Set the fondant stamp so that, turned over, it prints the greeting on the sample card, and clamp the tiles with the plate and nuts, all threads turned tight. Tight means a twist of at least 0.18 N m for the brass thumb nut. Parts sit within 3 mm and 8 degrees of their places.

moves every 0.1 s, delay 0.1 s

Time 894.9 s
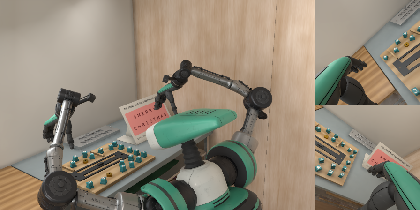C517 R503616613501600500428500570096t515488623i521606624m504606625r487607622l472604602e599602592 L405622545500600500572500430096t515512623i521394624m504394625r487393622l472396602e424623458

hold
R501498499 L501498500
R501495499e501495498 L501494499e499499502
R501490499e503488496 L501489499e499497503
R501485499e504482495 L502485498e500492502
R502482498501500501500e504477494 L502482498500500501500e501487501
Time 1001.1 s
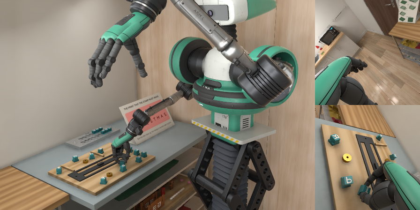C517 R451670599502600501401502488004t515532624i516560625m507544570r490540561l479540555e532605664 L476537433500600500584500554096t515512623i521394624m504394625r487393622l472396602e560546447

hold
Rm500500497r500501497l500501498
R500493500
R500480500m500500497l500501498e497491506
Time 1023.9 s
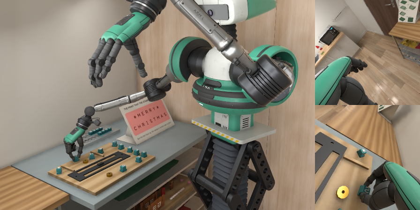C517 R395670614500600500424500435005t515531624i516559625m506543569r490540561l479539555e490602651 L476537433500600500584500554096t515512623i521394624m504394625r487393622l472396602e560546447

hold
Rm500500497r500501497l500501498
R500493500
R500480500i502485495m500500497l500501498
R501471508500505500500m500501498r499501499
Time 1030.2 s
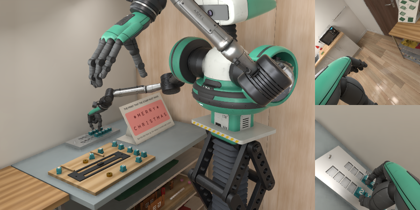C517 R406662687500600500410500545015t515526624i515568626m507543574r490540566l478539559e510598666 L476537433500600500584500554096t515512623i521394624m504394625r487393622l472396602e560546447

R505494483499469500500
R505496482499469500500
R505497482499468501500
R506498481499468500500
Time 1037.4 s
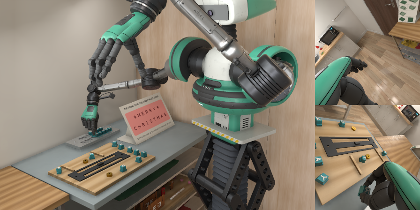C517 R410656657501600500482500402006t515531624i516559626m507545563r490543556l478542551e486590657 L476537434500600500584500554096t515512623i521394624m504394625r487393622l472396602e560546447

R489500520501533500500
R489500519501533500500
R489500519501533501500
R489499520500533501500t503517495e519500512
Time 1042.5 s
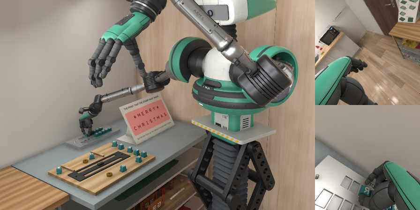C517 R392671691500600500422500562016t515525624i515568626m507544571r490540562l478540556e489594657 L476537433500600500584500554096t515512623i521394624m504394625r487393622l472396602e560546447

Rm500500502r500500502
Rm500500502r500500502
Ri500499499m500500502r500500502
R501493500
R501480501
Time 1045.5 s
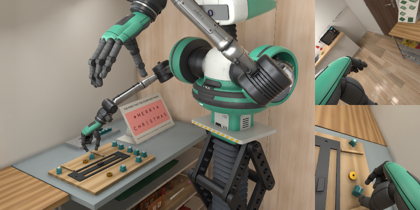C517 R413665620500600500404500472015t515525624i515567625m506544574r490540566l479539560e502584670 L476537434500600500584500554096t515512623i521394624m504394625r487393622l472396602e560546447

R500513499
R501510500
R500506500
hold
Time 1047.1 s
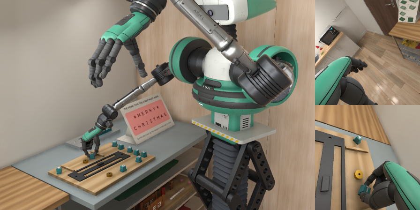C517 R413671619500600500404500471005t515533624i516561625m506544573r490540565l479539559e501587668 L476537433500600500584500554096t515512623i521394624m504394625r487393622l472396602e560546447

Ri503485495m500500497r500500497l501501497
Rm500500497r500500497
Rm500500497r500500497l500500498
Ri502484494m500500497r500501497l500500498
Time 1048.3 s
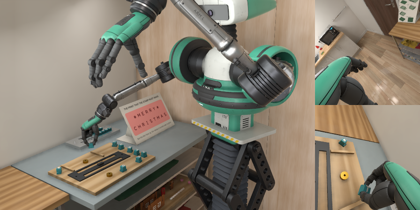C517 R412658627500600500401500485004t515534624i516561625m507545563r490542556l478541551e506585671 L476537433500600500584500554096t515512623i521394624m504394625r487393622l472396602e560546447

R489497553500521500500t502515495r499501499
R489499553500521500500
R489499554501521500500
R489500554501521500500e499502499
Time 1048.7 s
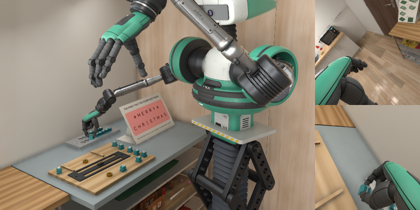C517 R408656648500600499401500514004t516534624i516561625m507545562r490542556l478542551e511587672 L476537434500600500584500554096t515512623i521394624m504394625r487393622l472396602e560546447

R488499553501521500500
R489502551501520500500
R490504547501519500500
R492508540501516500500
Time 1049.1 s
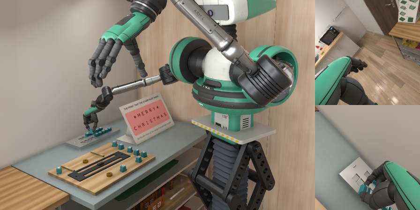C517 R404657670500600499409500542004t516534624i516561625m507545562r490543556l478542551e509588671 L476537433500600500584500554096t515512623i521394624m504394625r487393622l472396602e560546447

R493511531500514500500
R495514522500511500500e488501495
R497516512501508500500e490502495
R499516505501505500500e493503495
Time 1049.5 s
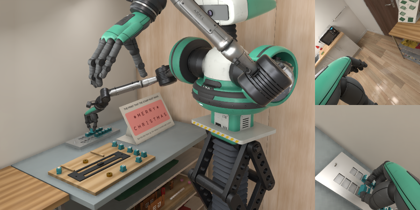C517 R402662681500600499418501557004t516534624i516561625m507545562r490543556l478542551e505589669 L476537434499600500584500554096t515512623i521394624m504394625r487393622l472396602e560546447

R500515501
R500510500
hold
R500501500
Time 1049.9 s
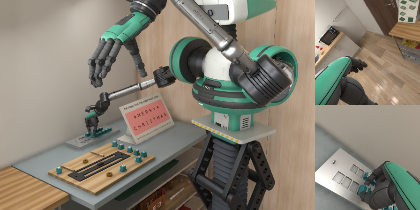C517 R402667682500600500420501560004t516534624i516561625m507545562r490543556l478542551e502590667 L476537433500600500584500554096t515512623i521394624m504394625r487393622l472396602e560546447

hold
hold
R500503501500502500500
R499506502500504500500
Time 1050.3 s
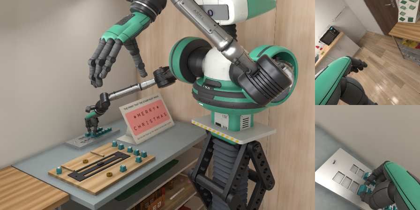C517 R402667682500600500420500560004t516534624i516561625m507545562r490543556l478542551e502591667 L476537433500600500584500554096t515512623i521394624m504394625r487393622l472396602e560546447

R499506503
R499505503
R500504503
R501503502t503515495
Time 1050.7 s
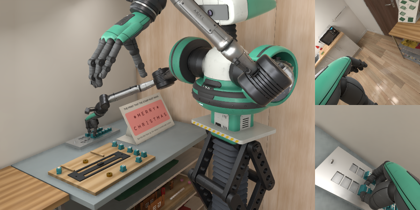C517 R401670683500600500422501563004t516534624i516561625m507545562r490543556l478542551e501592666 L476537433500600500584500554096t515512623i521394624m504394625r487393622l472396602e560546447

R501503500
R500504499
hold
R500501500
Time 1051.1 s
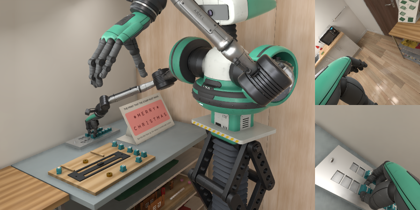C517 R402671684500600500422500563004t516534624i516561625m507545562r490543556l478542551e501593665 L476537434500600500584500554096t515512623i521394624m504394625r487393622l472396602e560546447

hold
hold
hold
hold
hold
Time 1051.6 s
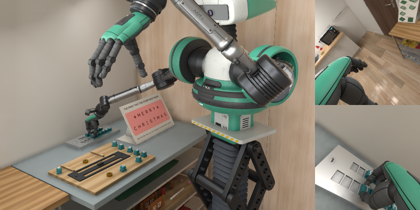C517 R402671684500600500422500563004t516534624i516561625m507545562r490543556l478542551e501593665 L476537434500600500584500554096t515512623i521394624m504394625r487393622l472396602e560546447

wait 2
R500500499
R500501499t502512496i501488496
Rt501504499i500496499
R500501500t500499500i500501500
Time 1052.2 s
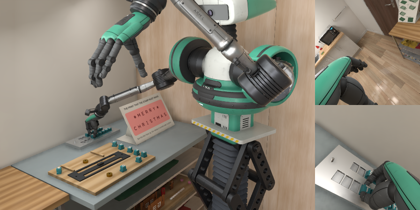C517 R401672683500600500422500563005t516533624i516561625m507545562r490543556l478542551e501593665 L476537434500600500584500554096t515512623i521394624m504394625r487393622l472396602e560546447

Rt500499500
Rt500498500i500501500
Rt500498500i500502500
Rt501497500i501503500
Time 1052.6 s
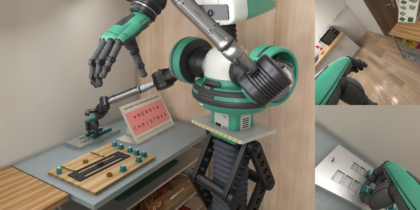C517 R401672683500600500422500563008t515531624i516563625m507545562r490543556l478542551e501593665 L476537433500600500584500554096t515512623i521394624m504394625r487393622l472396602e560546447

Rt500497500i500502500m500500501r500500501l500500501
Rt500497500i500502500m500499505r500500503l500500503
Rt499497500i499502500m500498507r501497505l500499503
Rm500498508r500498506l501498505
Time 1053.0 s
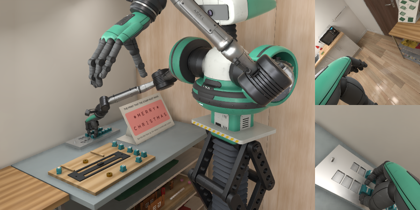C517 R401672683500600500422500563013t516528624i516566625m507544566r490542558l478541553e501593665 L476537433500600500584500554096t515512623i521394624m504394625r487393622l472396602e560546447

Rm500500503r500499503l501498504
Rm500500502r500500502l500500503
Rm500500502r500500502l500500502
hold
Rm500500502r500500502
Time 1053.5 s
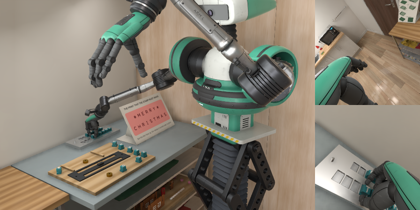C517 R401672683500600500422500563014t515526624i515568625m507543572r490540564l478540558e501593665 L476537433500600500584500554096t515512623i521394624m504394625r487393622l472396602e560546447

R500492500m500501502r500500502l501500501
R500480500r500500502
R505471496500498500500
R514471489500493500500
R525478481500488500500
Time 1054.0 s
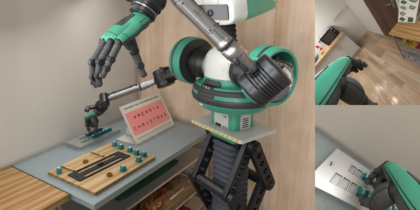C517 R402665683500600500422500562015t515526624i515568625m507544574r490540566l479540559e503590667 L476537433500600500584500554096t515512623i521394624m504394625r487393622l472396602e560546447

R535487473500485500500
R542495468499484499500e548512506
R544498466499483499500e551522497
R543498468499484500500e550523493
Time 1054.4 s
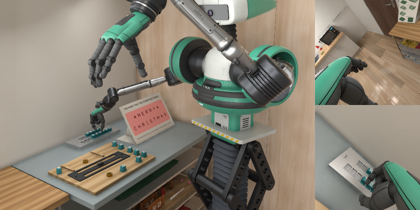C517 R414659673500600500411500547015t515526624i515568625m507544574r490540566l479540559e518591672 L476537433500600500584500554096t515512623i521394624m504394625r487393622l472396602e560546447

R541498470500485500500e546519490
R536500474500487500500e540517488
R530503479499488500500e533516486
R523509485499490499500e525515486
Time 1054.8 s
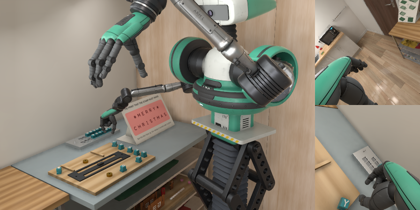C517 R429658660499600501404499528015t515526624i515568625m507544574r490540566l479540559e537599667 L476537433500600500584500554096t515512623i521394624m504394625r487393622l472396602e560546447

R514514490499492499500e515512488
R507512494500495500500e507506493
R503507497
R501502499
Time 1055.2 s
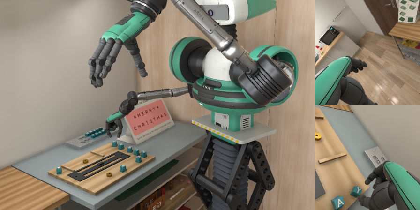C517 R436662656500600500401500517015t515526624i515568625m507544574r490540566l479540559e544603662 L476537433499600500584500554096t515512623i521394624m504394625r487393622l472396602e560546447

R500500500
hold
R500501500
R498508497
R496516495
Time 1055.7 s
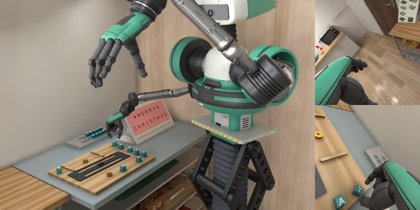C517 R436663656500600500401500516015t515526624i515568625m507544574r490540566l479540559e544603662 L476537433500600500584500554096t515512623i521394624m504394625r487393622l472396602e560546447

R497519495
R499516498
R500510500
hold
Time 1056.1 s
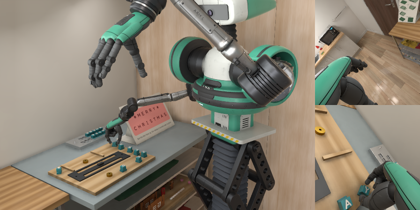C517 R435670654500600500401500516015t515526624i515568625m507544574r490540566l479540559e542606660 L476537433500600500584500554096t515512623i521394624m504394625r487393622l472396602e560546447

R501500500
Rt500502500i500498500
Rt500504500i500496500
hold
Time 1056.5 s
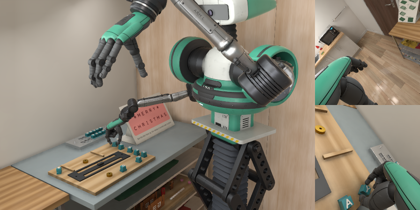C517 R435671654500600500401500516013t515527624i515567625m507544574r490540566l479540559e542606660 L476537433500600500584500554096t515512623i521394624m504394625r487393622l472396602e560546447

Rt500503500i500496500
Rt500503500i500496500
Ri500496500
Rt500503500i500495500
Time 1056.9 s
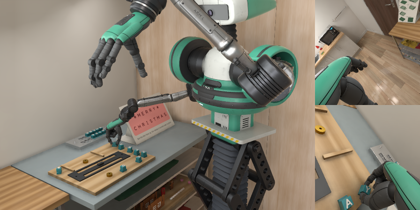C517 R435671654500600500401500516007t515531624i515562625m507544574r490540566l479540559e542606660 L476537433500600500584500554096t515512623i521394624m504394625r487393622l472396602e560546447

Ri500497499
Rt501509498i502491497m500500498r500500498l500500498
Rt501515495i502485494m500500497r500500497
Rt501516494i502485494m500500497r500500497l500500497
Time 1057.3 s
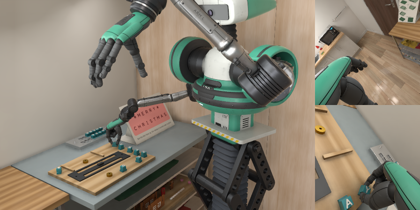C517 R435670654500600500401500516005t515531624i516560625m507544573r490540565l479540558e543606660 L476537433500600500584500554096t515512623i521394624m504394625r487393622l472396602e560546447

Rt502517494i503484494m500500497r500500497
Rm500500497r500500497l501501498
Rm500500497r500500497l501501498
Rm500500497r500500497l500501498
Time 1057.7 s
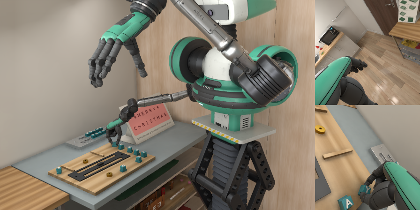C517 R435671654500600500401500516004t515532624i516560625m507544569r490540561l479540555e543606660 L476537433500600500584500554096t515512623i521394624m504394625r487393622l472396602e560546447

hold
R500493500m500500497r500501497l500500498
R500480500
R494471503500502500500m500500497l500501498
